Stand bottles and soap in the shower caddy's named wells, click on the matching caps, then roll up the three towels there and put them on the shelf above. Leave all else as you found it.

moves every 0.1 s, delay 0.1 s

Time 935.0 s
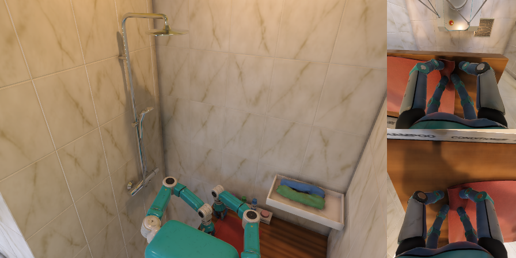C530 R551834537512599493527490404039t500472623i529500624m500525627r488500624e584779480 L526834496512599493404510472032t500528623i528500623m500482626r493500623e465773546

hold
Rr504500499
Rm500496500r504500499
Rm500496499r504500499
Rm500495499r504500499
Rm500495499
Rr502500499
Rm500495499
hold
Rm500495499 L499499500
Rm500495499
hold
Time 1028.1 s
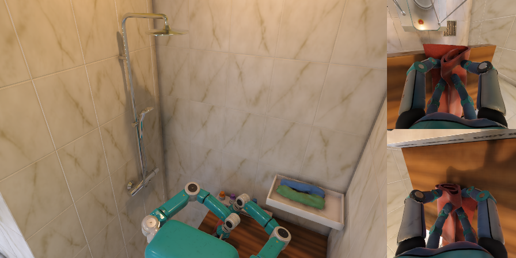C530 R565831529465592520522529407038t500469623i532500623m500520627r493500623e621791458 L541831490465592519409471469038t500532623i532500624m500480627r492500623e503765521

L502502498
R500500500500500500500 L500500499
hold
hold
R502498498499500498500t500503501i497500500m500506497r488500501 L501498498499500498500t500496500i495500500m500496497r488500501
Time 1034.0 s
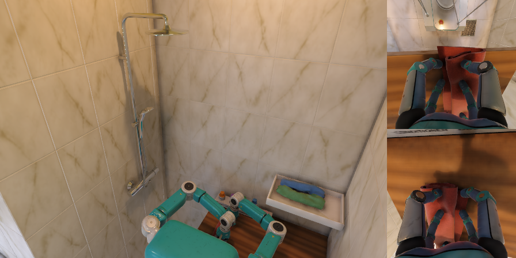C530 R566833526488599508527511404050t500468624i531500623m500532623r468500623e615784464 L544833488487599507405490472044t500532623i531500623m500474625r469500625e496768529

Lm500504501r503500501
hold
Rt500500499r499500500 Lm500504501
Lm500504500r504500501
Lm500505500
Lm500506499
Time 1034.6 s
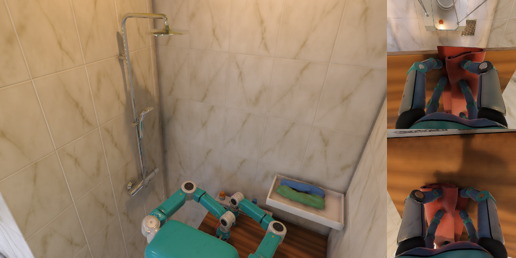C530 R566833526488599508527511404050t500468623i531500623m500532623r468500623e615784464 L545833488487599507405490472038t500532623i531500623m500481626r470500627e496768529

Rm500498501r502500501 Lm500506499
Lm500507498
Rr502500501 Lm500507498r504500501
Rm500498501r502500501 Lm500507498
Rm500498501r502500501 Lm500506498r505500500
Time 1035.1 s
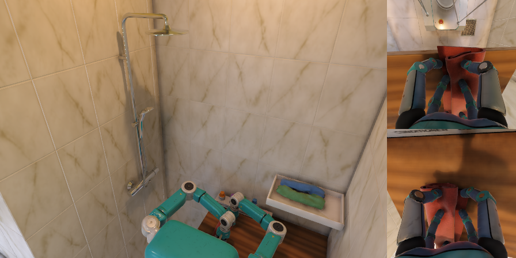C530 R566833526488599508527511404048t500468623i531500623m500530624r469500624e615784464 L545833488487599507405490472029t500532623i531500623m500489624r471500628e496767529

Rm500498501 Lm500506498r506500499
Rm500498501r502500501 Lr507500499
Rm500498500
Rm500498500
Rm500498500r502500500
Rm500498500
Rm500498500
Rm500498500
Rm500495498r506500498
Rm500498500r502500500
Rm500498500r502500500
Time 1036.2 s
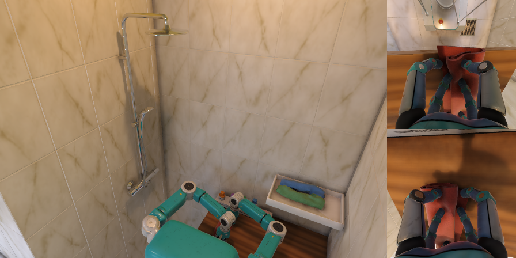C530 R566833526487599508527511404041t500468623i531500623m500522625r471500625e615784464 L545833488487599508405490472025t500532623i531500623m500493623r471500628e496767529

Rm500498500r502500500
Rm500498500r502500500
Rm500498500
Rm500497500
hold
hold
Rm500497500
hold
hold
Rm500497500
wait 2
Rm500497500
hold
Rm500497499
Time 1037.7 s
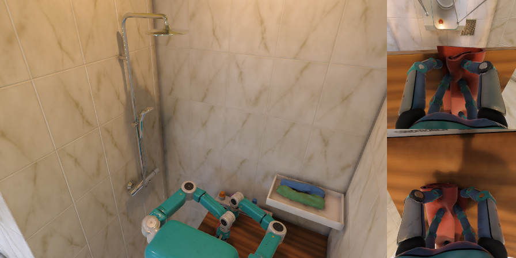C530 R566833526487599508527511404031t500468623i531500623m500513624r471500625e615784464 L545833488487599508405490472025t500532623i531500623m500493623r471500628e496767529

Rm500496499
Rm500496499
hold
Rm500496499
Rm500496498
Rm500496498
Rm500496498
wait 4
R500500500500500500500 L499502499
L499501499
R500500499
R500499499500500500500 L499501499500500501500r507500499
Rr502500500
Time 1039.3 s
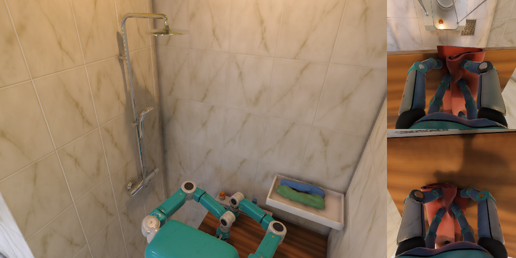C530 R566832526487599508527511404025t500468623i531500623m500507622r471500625e615784464 L544833488487599508405490472025t500532623i531500623m500494623r472500628e496767528

R500499500 L499500498
R499499500500500501500 Lr507500499
L499500499
Rr502500501
Lr508500498
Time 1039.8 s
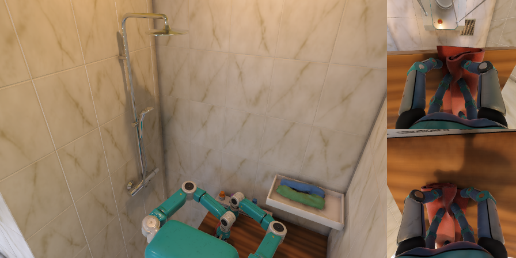C530 R566832526486599508526511404025t500468623i531500623m500507622r472500626e615784464 L544832488486599508405489472025t500532623i531500623m500494623r473500628e496767528

hold
R500499500r502500501
R500497500500500499500 L499499499
R499495500 L498496499e497496502
R497492501500500498500r503500500 L496492500499501499500e493493505
R496490501499500498500r503500500 L495490501498500498500
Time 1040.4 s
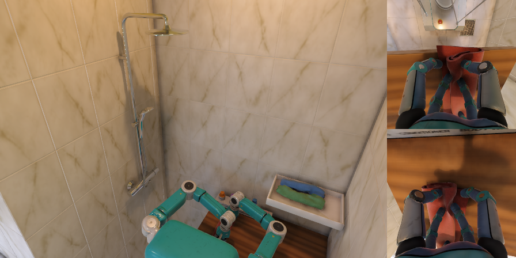C530 R566830527487599507527510404024t500468623i531500623m500506622r473500627e615783465 L544830488487599507404490472024t500532623i531500623m500494623r476500627e495765529

R494489502499500498500r504500500 L493489502498500498500r507500499
R493490503499500498500r504500500 L492490503499500498500
R493490503499500498500r504500499 L492490503499500498500r507500499
R492490503499500498500r505500499 L492491504499500498500r507500498
R492492503500500498500r505500499 L491493504499500498500r508500498
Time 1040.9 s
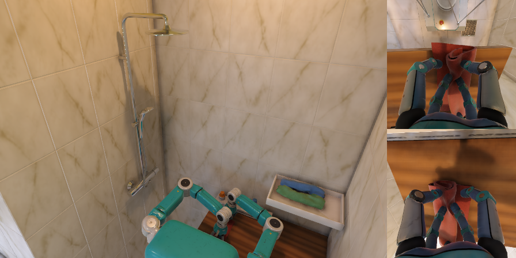C530 R563826528490599505527508404024t500468623i531500623m500506622r478500626e610779468 L540826490491599505404492472025t500531623i531500623m500493623r481500627e490763533

R491494504500500498500m500499500 L490494504r508500498
R490495504499500498500r504500499 L490495505499500499500r507500498
R489496504499500498500r504500499 L490496505499500498500r508500497
R489496504499500498500r504500499 L490496505499500498500r508500497
R490496504499500498500r504500499 L490495504
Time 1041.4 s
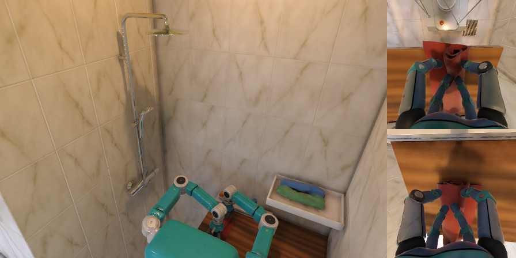C530 R557824531494600504527505404023t500468623i531500623m500505622r484500625e604777472 L535824493494600503404495473025t500531623i531500623m500493623r484500626e483762537

R493496503r504500499 L491496503499500499500
R495497502r504500499 L494497503r508500497
R497498501r504500499 L497498501
Rr504500499
Rr504500499
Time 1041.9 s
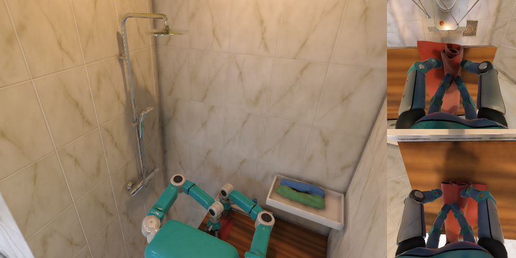C530 R555823532495600503527504404023t500468623i531500623m500505622r490500624e601776474 L532823494495600502404496473025t500531623i531500623m500493623r484500626e480762539

Rr504500498
Rr505500498
Rt500503501i497500500m500512502r492500500
R502499498t500495500i506500500m500532501r473500499
R504499497501500501500t500488500i513500500m500537501r466500500
R506499496501500502500
R508500495501500503500
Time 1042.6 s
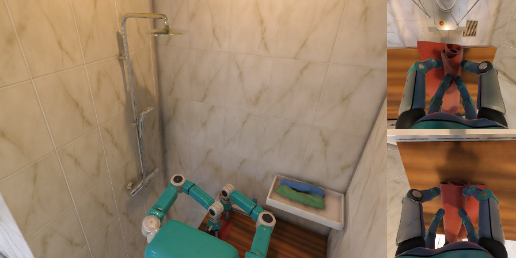C530 R557823532494600504527506404065t500459623i540500623m500538624r462500624e603777472 L533823494495600502404496473025t500531623i531500623m500493623r484500626e480762539

R508502494502500503500t500497500r494500499
R508503495502500503500
R506505496502500503500
R505506496502500503500
R504505497501500503500
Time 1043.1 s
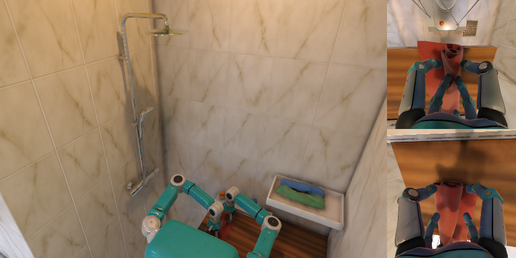C530 R561826529488599507527510404074t500457623i544500623m500544623r456500623e610780468 L532823494495600502404496473025t500531623i531500623m500493623r484500626e480762539

R503503498
hold
hold
hold
R500500499t500508500i492500500m500492500r508500500
R500501499t500502500i497500500m500497500r503500500
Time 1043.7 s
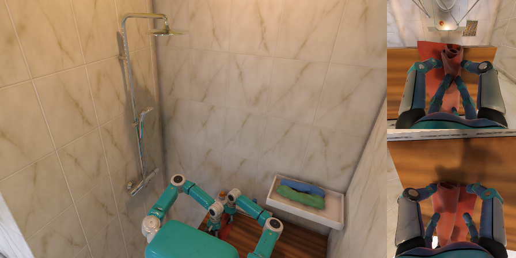C530 R561827529486599508527511404071t500458623i543500623m500543624r458500623e611781467 L533823494495600502404496473025t500531623i531500623m500493623r484500626e480762539

R500504499t500506500i491500499m500491499r509500499
R499505500t500505500i495500500m500495500r505500500
R499506500i495500500m500495500r505500500
R499506499t500501500i499500500m500498500r501500500
R500506499t500505499i493500499m500492498r507500499
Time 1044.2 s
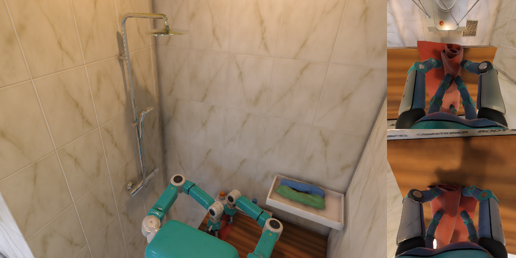C530 R561831529487599508527511404056t500465623i535500623m500535623r465500623e611783467 L533823494495600502404496473025t500531623i531500623m500493623r484500626e480762539

R499506499t500508498i488500497m500487497r512500497
R499504499t500510497i486500496m500486496r514500496
R500503499t500507499i490500498m500491498r511500498
Rt500503500i496500500m500497500r505500500
Ri501500501m500500501r501500501
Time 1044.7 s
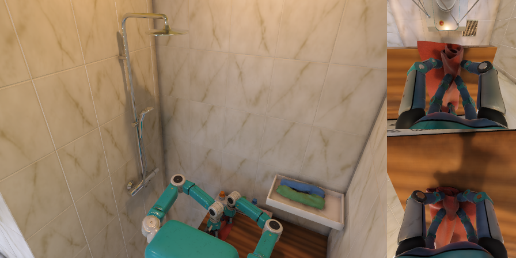C530 R561833529486599508527511404035t500474621i522500621m500523621r475500621e611784467 L533823495495600502404496473025t500531623i531500623m500493623r484500626e480762539

Rt500500501i502500502
Ri502500502m500501501r500500501
Rt500499501i502500501m500501501
Rm500501501
Rm500498500r502500500
Rm500498500
hold
Rm500498500r502500500
hold
Rm500498500
Rm500498500
Rm500498500r502500500
Rm500498500
Rm500498500
Rm500498500
Rm500498500r502500500
Rm500497500
hold
hold
Rm500497500r502500500
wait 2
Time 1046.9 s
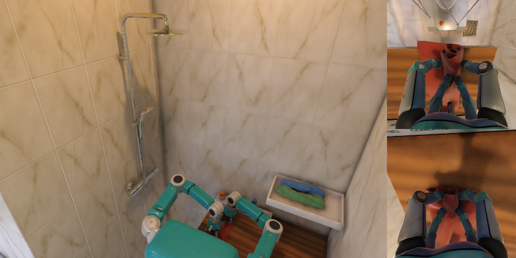C530 R561833529486599508527511404030t500474622i525500622m500517623r475500623e611784467 L533823494495600502404496473025t500531623i531500623m500493623r484500626e480762539

hold
Rm500497500r502500500
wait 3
Rm500497500r502500500
R499499500
R499497500
R498495500500500499500
R497493501499500498500r502500500
R496491501499500497500m500497500
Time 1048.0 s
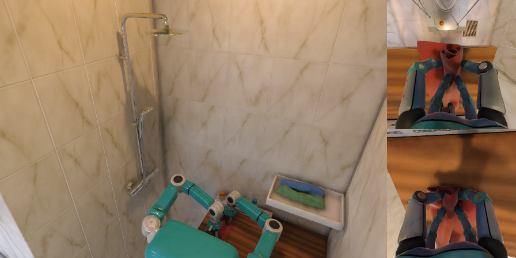C530 R561831529488599507527510404029t500473623i525500622m500516624r475500624e610783468 L533823494495600502404496473025t500531623i531500623m500493623r484500626e480762539

R496490501r502500500
R496490502499500498500r502500500
R495491502499500498500m500497500r502500500
R494492502499500497500r502500500
R494492502r502500500
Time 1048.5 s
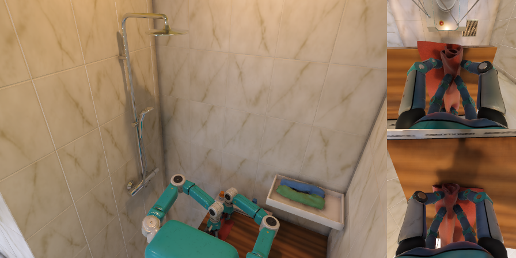C530 R558827531492600505527507404026t500473623i525500622m500513625r477500624e606779471 L532823494495600502404496473025t500531623i531500623m500493623r484500626e480762539

R493492503499500498500m500497499r502500500
R493492503499500498500m500496499r502500500
R494493502499500498500r502500500
R496495501m500496499
R497496501500500499500r503500500
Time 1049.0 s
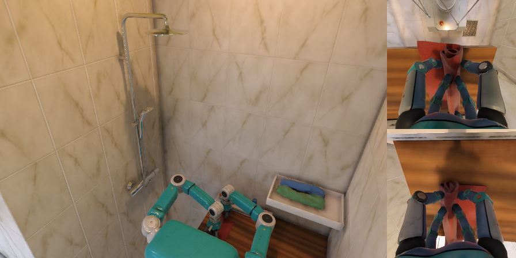C530 R556824532495600503527504404024t500473623i525500622m500511624r478500625e602777473 L533823494495600502404496473025t500531623i531500623m500493623r484500626e480762539

Rm500496498
Rm500495498
R500499499r503500500
hold
Rm500496498
R499499499500500501500r503500500 L499499499501500500500
R498500500501500502500 L498501500501500502500
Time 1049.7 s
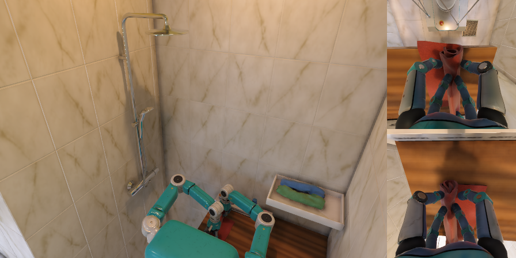C530 R555824532495600503527504404022t500473623i525500622m500509623r479500626e601777474 L532823495495600503404496473025t500531623i531500623m500493623r484500626e480762539

R499501499502500504500 L499503499502500504500
R500503498504500507500r503500500 L501505497504500507500
R502504497505500509500 L503505496505500508500
R504504496505500509500r504500499 L504505495505500508500
R504504496504500508500r505500499 L505505495504500508500
